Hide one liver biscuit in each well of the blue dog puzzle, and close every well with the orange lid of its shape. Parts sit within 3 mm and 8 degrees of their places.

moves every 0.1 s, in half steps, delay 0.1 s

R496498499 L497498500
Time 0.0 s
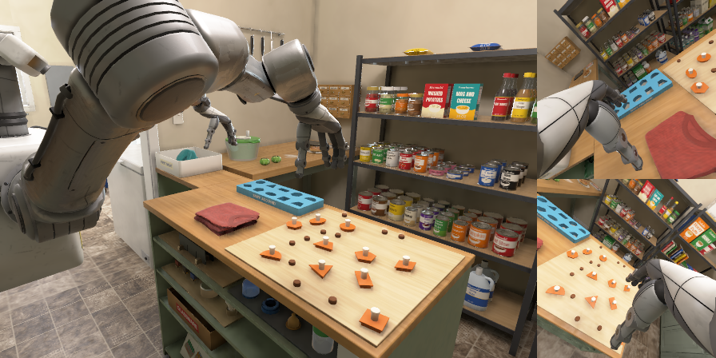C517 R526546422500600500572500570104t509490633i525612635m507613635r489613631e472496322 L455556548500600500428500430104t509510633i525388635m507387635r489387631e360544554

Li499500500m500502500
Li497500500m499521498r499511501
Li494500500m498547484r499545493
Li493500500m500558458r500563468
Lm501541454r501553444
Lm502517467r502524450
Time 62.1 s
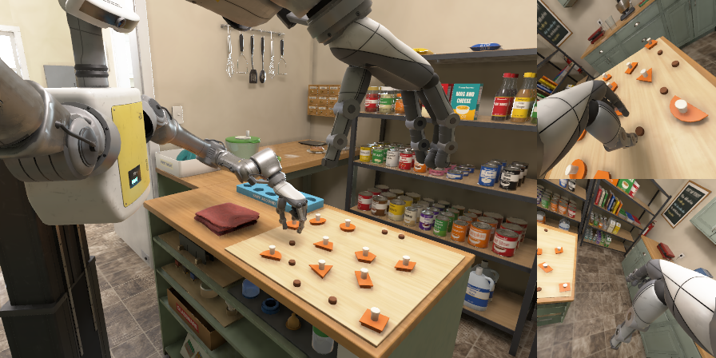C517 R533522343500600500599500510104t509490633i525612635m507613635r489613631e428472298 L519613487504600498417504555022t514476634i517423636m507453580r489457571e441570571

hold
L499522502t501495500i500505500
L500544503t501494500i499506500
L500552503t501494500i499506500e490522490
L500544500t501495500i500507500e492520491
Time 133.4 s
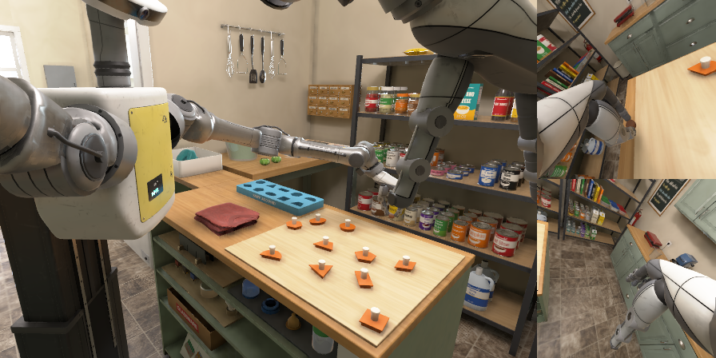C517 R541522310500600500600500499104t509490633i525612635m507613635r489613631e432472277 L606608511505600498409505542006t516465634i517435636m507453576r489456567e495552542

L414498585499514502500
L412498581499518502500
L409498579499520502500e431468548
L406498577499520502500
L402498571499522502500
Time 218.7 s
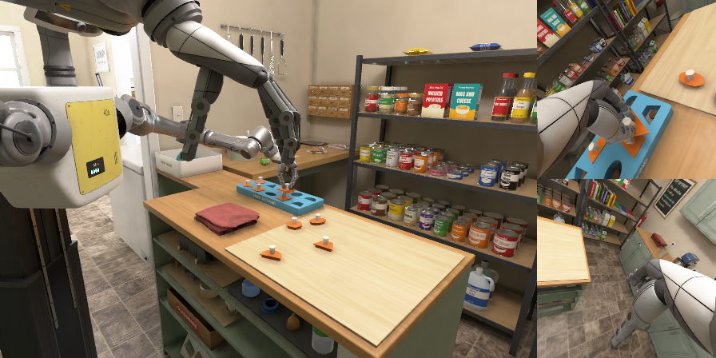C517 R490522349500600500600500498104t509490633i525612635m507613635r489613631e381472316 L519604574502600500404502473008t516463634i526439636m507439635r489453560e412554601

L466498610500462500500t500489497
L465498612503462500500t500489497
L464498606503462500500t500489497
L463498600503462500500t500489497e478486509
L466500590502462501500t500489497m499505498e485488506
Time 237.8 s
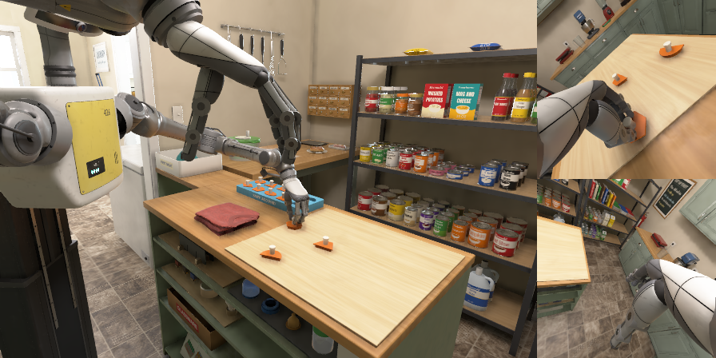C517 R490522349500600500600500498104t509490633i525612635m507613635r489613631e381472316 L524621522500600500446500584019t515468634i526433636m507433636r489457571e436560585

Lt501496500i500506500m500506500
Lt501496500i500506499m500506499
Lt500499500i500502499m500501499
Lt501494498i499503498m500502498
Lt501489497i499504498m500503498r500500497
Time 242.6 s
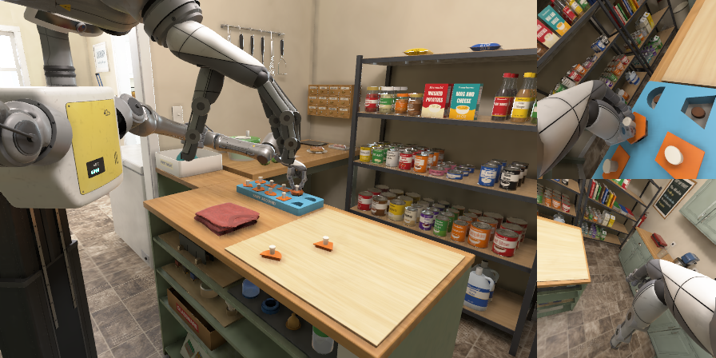C517 R490522349500600500600500498104t509490633i525612635m507613635r489613631e381472316 L532613593503600507402505480008t516463634i526439636m507440636r489453560e418556597

L497514500t498489497
L498512499t498489497
Lt498489496
Lt498489496
Lt498489496
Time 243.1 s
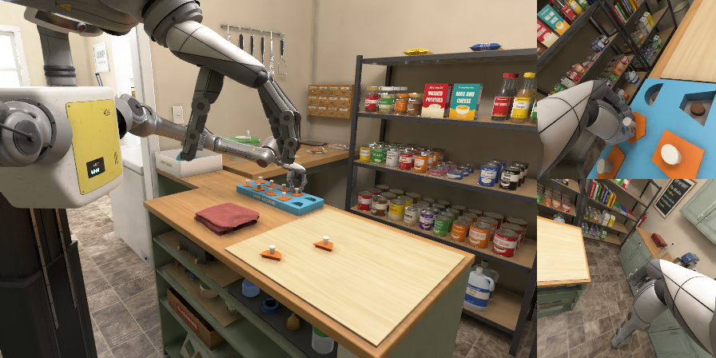C517 R490522349500600500600500498104t509490633i525612635m507613635r489613631e381472316 L533616593504600508402505480008t516463634i526439636m507440636r489453560e418558597

Lt498490497
Lt499495499i499503499m500502499
Lt500500501i500501500m500500501
L497496500t500501500i500499500m500499500
Li500499500
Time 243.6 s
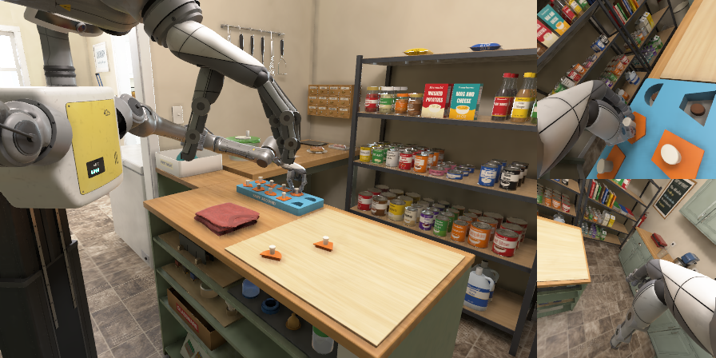C517 R490522349500600500600500498104t509490633i525612635m507613635r489613631e381472316 L533616593504600508402505480009t516465634i526439636m507440636r489453560e418558597

L498494499t500500499i500499500m500499499
L498494499t500501500i500499500m500498500
L498490499t499505500i500494500m500494500
L496484499t499508500i500489499m500488500r500502505
L497474500t498510500i500488500m500487500
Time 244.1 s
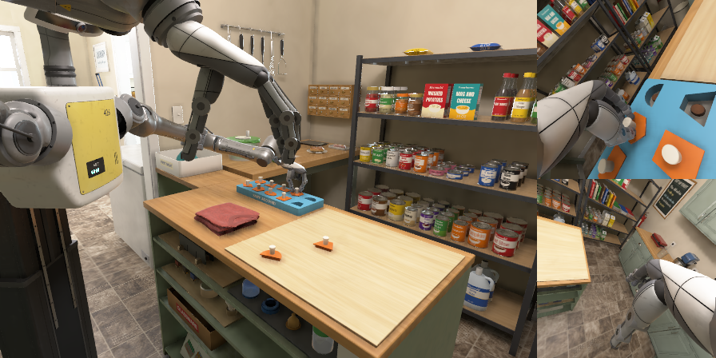C517 R490522349500600500600500498104t509490633i525612635m507613635r489613631e381472316 L533616593504600508402505480015t516467634i526436636m507436636r489453560e418558597

L497464500t499509500i500490500m500490500r500501506
L496464489t499505500i500495500r500501506
L492478468t500501500r500501505
L485490443t500499500r500501504e501502498
L481496420e504508495
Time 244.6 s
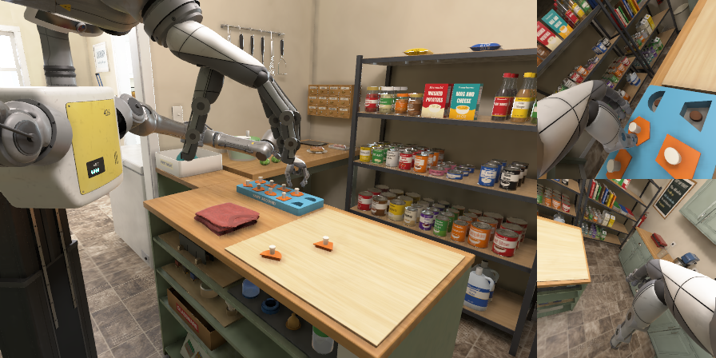C517 R490522349500600500600500498104t509490633i525612635m507613635r489613631e381472316 L532609590504600508402506480039t514478634i526423635m507423636r489456569e417555598

L477494405499500502500
L476494393
L474496389497502500500
L472498388
L472498388498502503500
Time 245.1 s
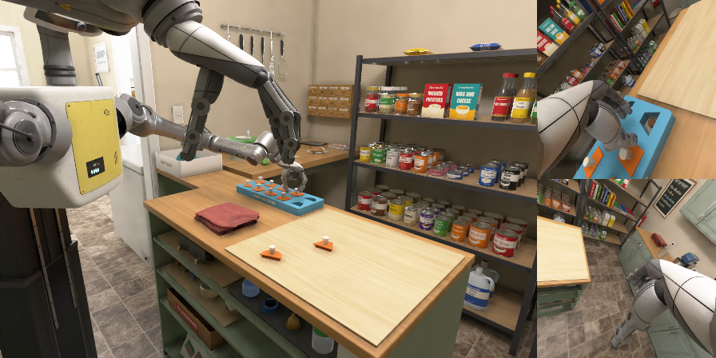C517 R490522349500600500600500498104t509490633i525612635m507613635r489613631e381472316 L526608566504600507402505480038t514477634i526422635m507423636r489456571e418559596

L474498387498502503500
L475498388496502502500e537530465
L475498388496502502500e539530462
L474498389e543532457
L474498389498502503500
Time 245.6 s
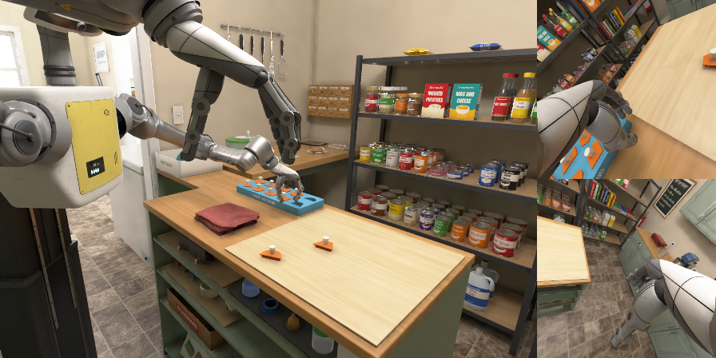C517 R490522349500600500600500498104t509490633i525612635m507613635r489613631e381472316 L519608537503600505402504481038t514477634i526422635m507423636r489456571e425568588

L472500388498504503500
L474498387496504502500
L474498389496502502500
L474498389e546528430
L474500392499502502500e546524427
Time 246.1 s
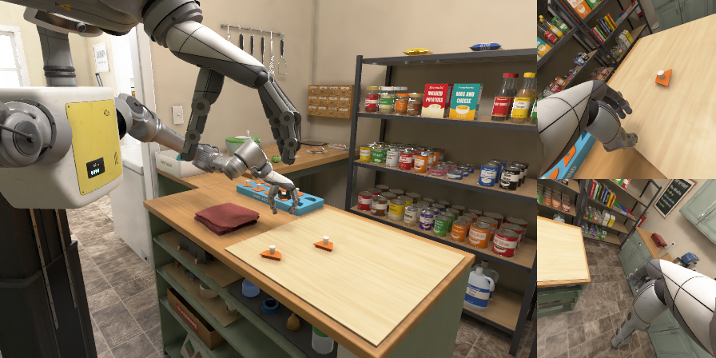C517 R490522348500600500600500498104t509490633i525612635m507613635r489613631e381472316 L512608507502600502402502483038t514477634i526422635m507423636r489456571e436578573

L475498398498502503500e542524426
L478498407e536522430
L479498416e531518433
L482500425497502500500e526514439
L483502437
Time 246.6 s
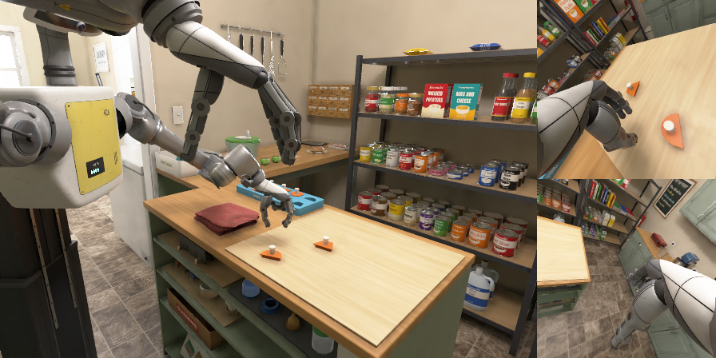C517 R490522348500600500600500498104t509490633i525612635m507613635r489613631e381472316 L506608481500600501401500484038t514477634i526422635m507423636r489456571e446583554

L486502446
L488504456
L490508470
L493512487
L497512498
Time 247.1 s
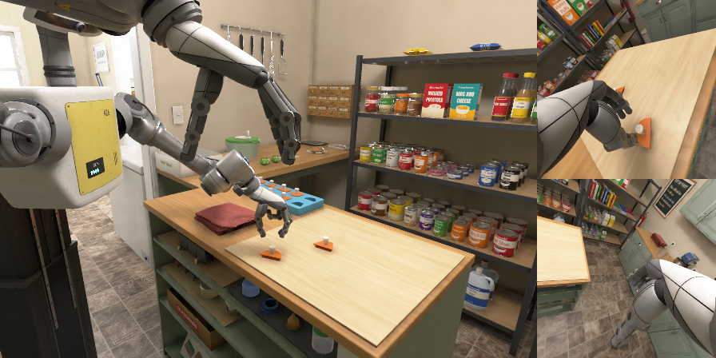C517 R490522348500600500600500498104t509490633i525612635m507613635r489613631e381472316 L503609467500600500401500484038t514477634i526422635m507423636r489456571e449586543

hold
hold
hold
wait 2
L496498505
L498500506
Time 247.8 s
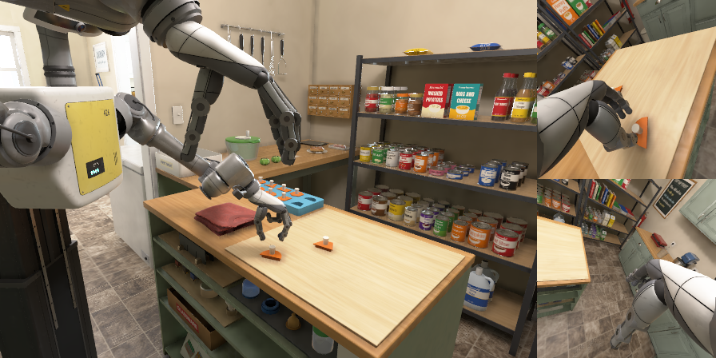C517 R490522348500600500600500498104t509490633i525612635m507613635r489613631e381472316 L503611467500600500401500484038t514477634i526422635m507423636r489456571e449587543

hold
L498498503
hold
hold
L499522502t501496500i500503500m500504500
L499542504t501495500i500505500m500506500e488508506
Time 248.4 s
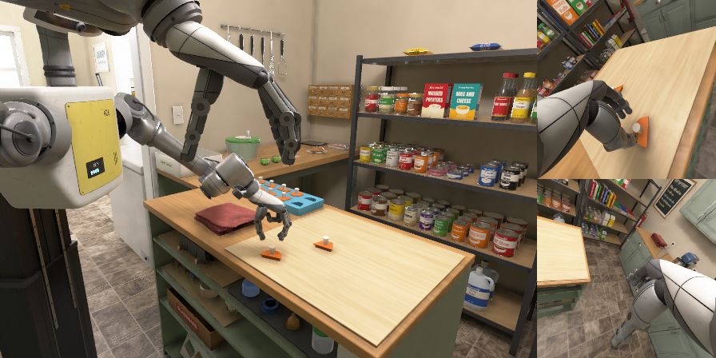C517 R490522348500600500600500498104t509490633i525612635m507613635r489613631e381472316 L503611467500600500401500484038t514476634i526423635m507423636r489456571e449587543

L499548504t501495500i500505500
L499536504t501496500i500505500m500506500
L499524502t501496500i500505500m500506500
L499510502t501496500i500505500m500506500
Lt501496500i500505500m500506500
